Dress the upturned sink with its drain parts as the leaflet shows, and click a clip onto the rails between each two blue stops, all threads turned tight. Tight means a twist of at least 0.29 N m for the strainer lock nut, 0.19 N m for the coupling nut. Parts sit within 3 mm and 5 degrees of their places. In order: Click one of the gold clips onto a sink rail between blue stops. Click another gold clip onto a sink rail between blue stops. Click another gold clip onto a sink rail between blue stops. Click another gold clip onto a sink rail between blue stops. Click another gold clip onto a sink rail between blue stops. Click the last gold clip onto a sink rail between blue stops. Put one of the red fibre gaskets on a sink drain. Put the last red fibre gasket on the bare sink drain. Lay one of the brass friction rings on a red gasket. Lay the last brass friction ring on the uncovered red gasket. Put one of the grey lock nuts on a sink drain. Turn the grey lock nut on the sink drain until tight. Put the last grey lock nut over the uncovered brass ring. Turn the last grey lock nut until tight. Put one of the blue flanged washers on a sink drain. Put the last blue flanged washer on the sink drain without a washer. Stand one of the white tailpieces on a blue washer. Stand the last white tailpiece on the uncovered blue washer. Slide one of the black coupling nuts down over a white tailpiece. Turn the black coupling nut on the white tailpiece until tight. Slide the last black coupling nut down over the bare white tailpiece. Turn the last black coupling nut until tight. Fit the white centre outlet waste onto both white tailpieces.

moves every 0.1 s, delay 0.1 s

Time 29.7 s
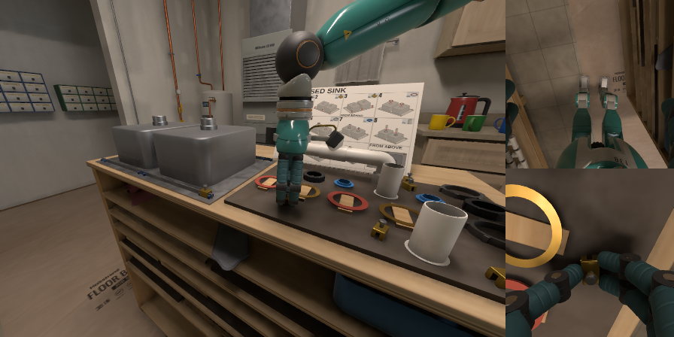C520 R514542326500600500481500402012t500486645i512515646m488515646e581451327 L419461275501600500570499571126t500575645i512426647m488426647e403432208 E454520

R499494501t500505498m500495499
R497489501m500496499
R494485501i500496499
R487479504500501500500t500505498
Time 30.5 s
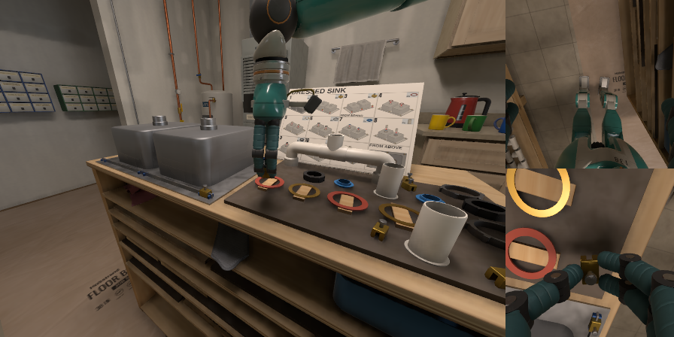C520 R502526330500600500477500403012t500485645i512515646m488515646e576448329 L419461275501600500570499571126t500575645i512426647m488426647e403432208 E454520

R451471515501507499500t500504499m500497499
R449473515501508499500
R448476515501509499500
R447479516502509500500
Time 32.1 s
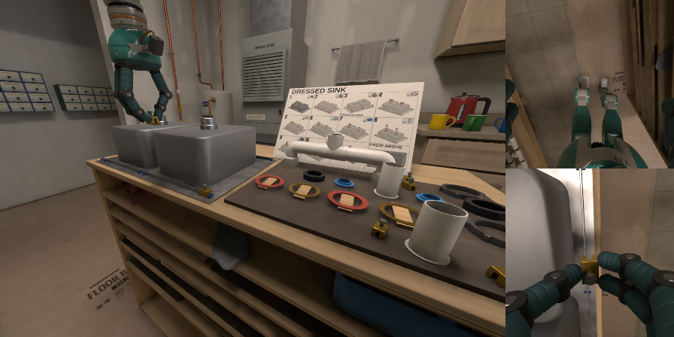C520 R441503349503600505450505414013t500485645i512515646m488515646e511446324 L419461275501600500570499571126t500575645i512426647m488426647e403432208 E454520

B501500500
B509502499
B524504498
B538506498
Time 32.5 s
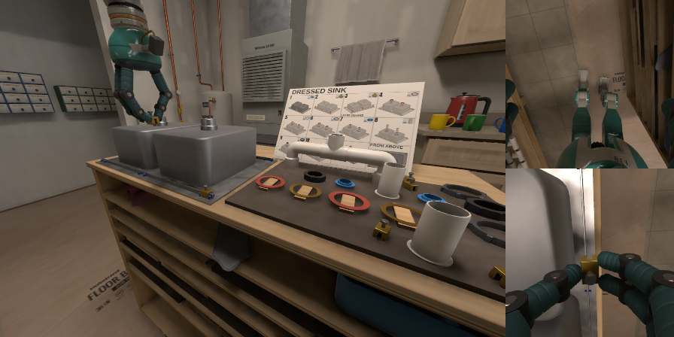C520 R441503349502600505450505414013t500485645i512515646m488515646e511446324 L420460275501600500570499571126t500575645i512426647m488426647e403432208 E454520

B548508497
B551509497
B546508497
B535505498
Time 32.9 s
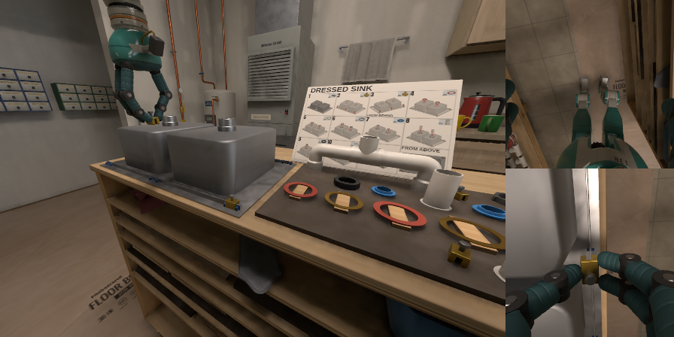C520 R441504349503600505450505414013t500485645i512515646m488515646e514446322 L419461275501600500570499571126t500575645i512426647m488426647e406432206 E454520

B519503499
hold
hold
hold
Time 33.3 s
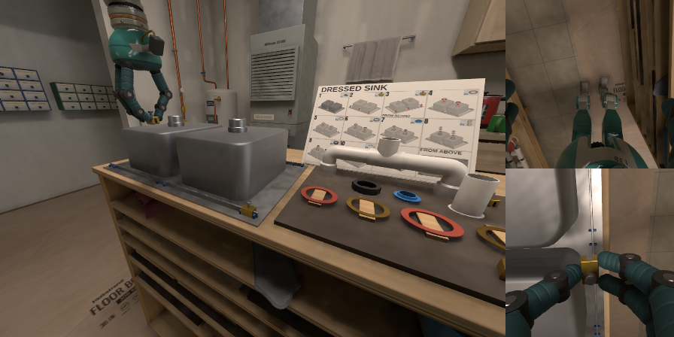C520 R441503349503600505450505414013t500485645i512515646m488515646e511446324 L419461275501600500570499571126t500575645i512426647m488426647e403432208 E454520

hold
hold
hold
hold
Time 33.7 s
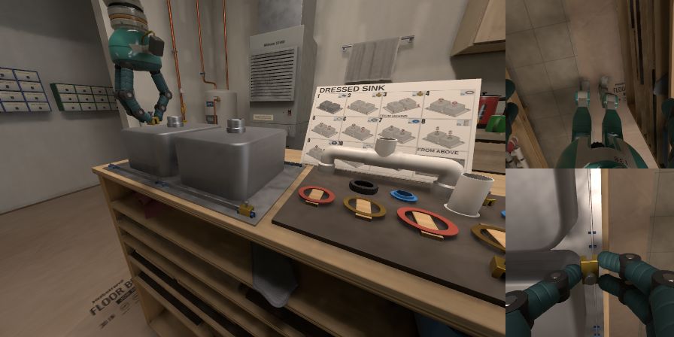C520 R441504349503600505450505414013t500485645i512515646m488515646e511446324 L419461275501600500570499571126t500575645i512426647m488426647e403432208 E454520

hold
hold
hold
R498505502
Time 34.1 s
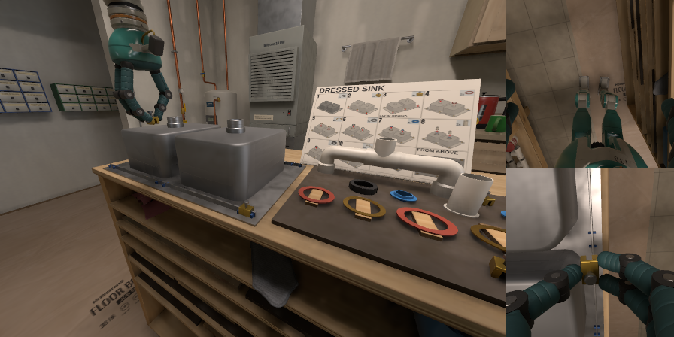C520 R441503349503600505450505414013t500485645i512515646m488515646e511446324 L419461275501600500570499571126t500575645i512426647m488426647e403432208 E454520

R496511503
R494520505
R492526506
R492529505
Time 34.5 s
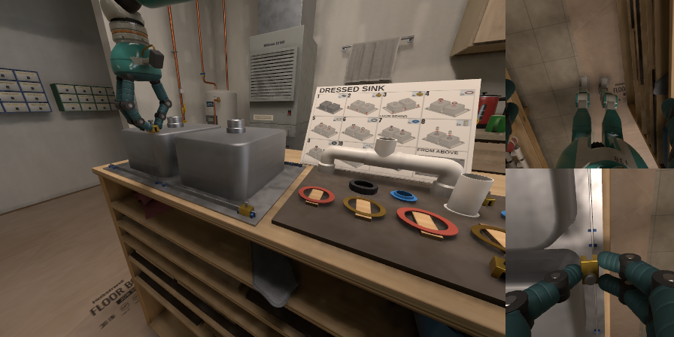C520 R439510350503600505450505414013t500485645i512515646m488515646e509449324 L419461275501600500570499571126t500575645i512426647m488426647e403432208 E454520

R494527505
R497520503
R498513502
hold
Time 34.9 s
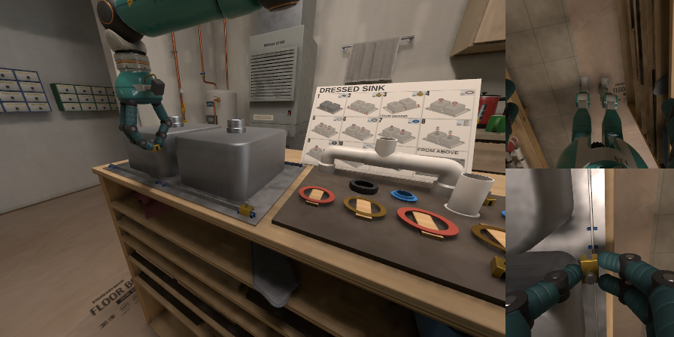C520 R437520352503600505450506414013t500485645i512515646m488515646e505456323 L419461275501600500570499571126t500575645i512426647m488426647e403432208 E454520

R500502500
hold
hold
R501504499
R502510498
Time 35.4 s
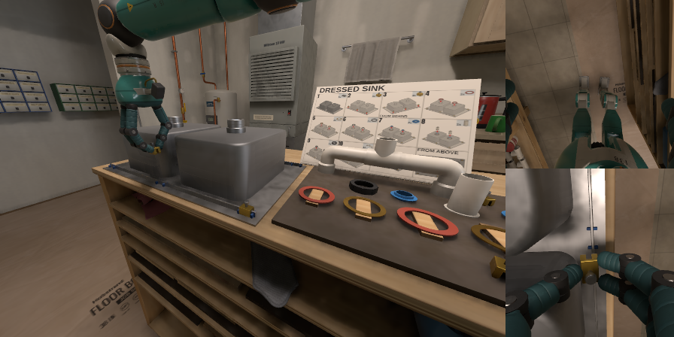C520 R437521352503600505450506414013t500485645i512515646m488515646e505457323 L419461275501600500570499571126t500575645i512426647m488426647e403432208 E454520

R502518498499501500500
R502523499
R502525499500500501500
R501524499
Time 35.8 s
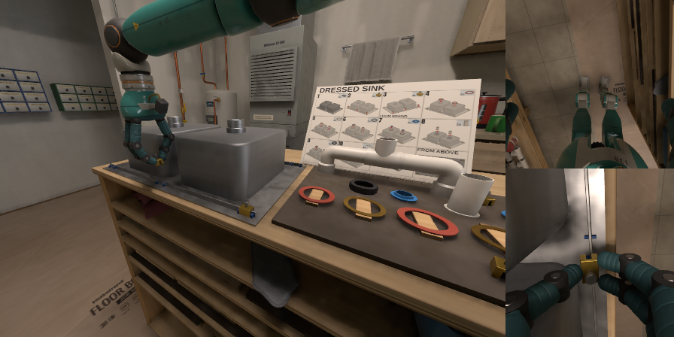C520 R438530352503600504449505414013t500485645i512515646m488515646e506460324 L419461275501600500570499571126t500575645i512426647m488426647e403432208 E454520

R500518500
R500512500
R500506500
hold
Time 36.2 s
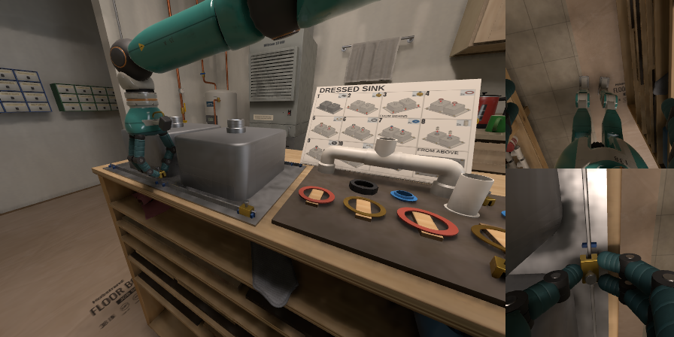C520 R438537352502600504449505414013t500485645i512515646m488515646e506464325 L419461275501600500570499571126t500575645i512426647m488426647e403432208 E454520

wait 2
R500501500t500507497i500495498m500495498
R499502500i500494498m500494498
R499505500
R500507500
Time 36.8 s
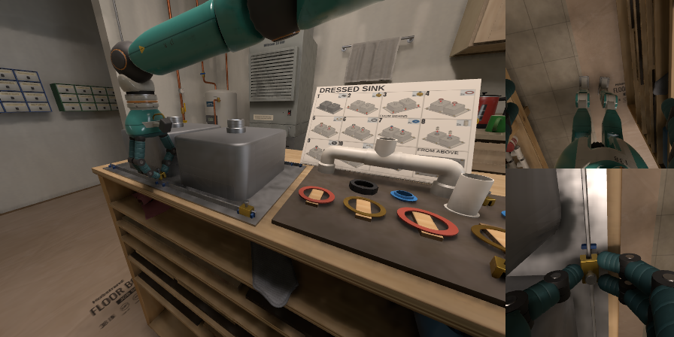C520 R438537352502600504449505414012t500486645i512515646m488515646e506465325 L419461275501600500570499571126t500575645i512426647m488426647e403432208 E454520

R500508500t500507498
R500506500
R500503500
hold
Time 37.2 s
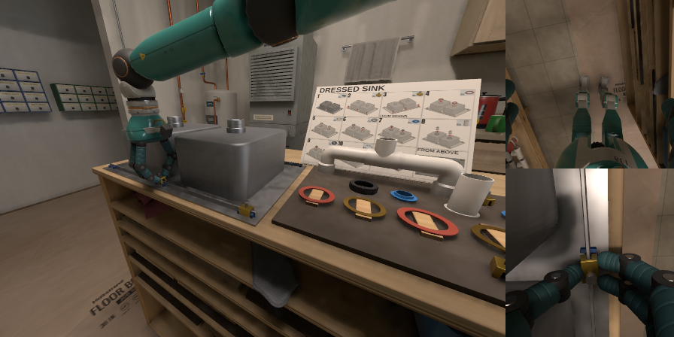C520 R438540352502600504449505414012t500486645i512514646m488515646e505466324 L419461275501600500570499571126t500575645i512426647m488426647e403432208 E454520

hold
R500503500t500516493i500487495m500488495
R500506500t500527485i500478490m500479490
R500508500t500533479i500473486m500474487
R500510500i500475487 L500500500
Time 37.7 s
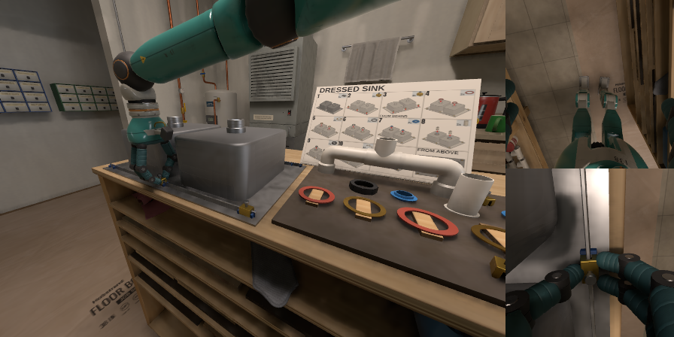C520 R438541352502600505449505414010t500486645i512513646m488514645e505467324 L419461275501600500570499571126t500575645i512426647m488426647e403432208 E454520

R500513500t500533479i500474486m500474487
R500515499t500534477i500472485m500472486
R499514499t500536475i500471485m500471485
Rt500538473i500470484m500470484
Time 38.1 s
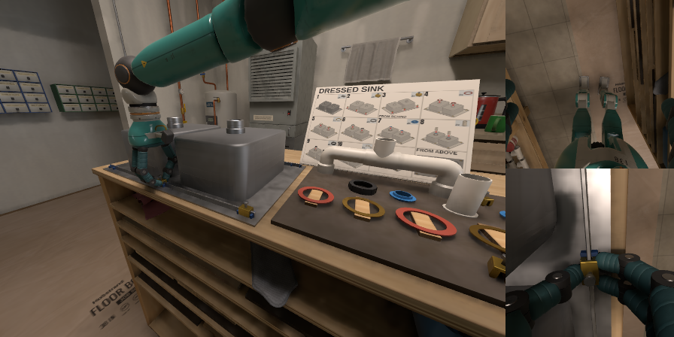C520 R438543352501600505449505414009t500487644i512513645m488513645e505468324 L419461275501600500570499571126t500575645i512426647m488426647e403432208 E454520

R500509499t500540471i500469483m500469483
R500504499t500540469i500468482m500468482
R500500499
R499497499
